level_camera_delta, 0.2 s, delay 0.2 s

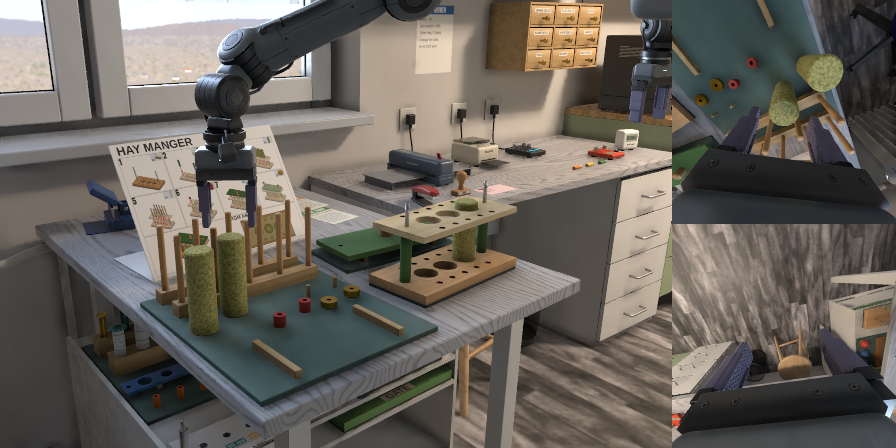R 759 210 1533, 0 100 0, -82 0 -58, 94. L -183 316 1025, 0 100 0, -100 0 -3, 66. Base. Camera 1253, 0 30 95, 100 0 0

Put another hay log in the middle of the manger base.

L499516501500500500500 B500500500
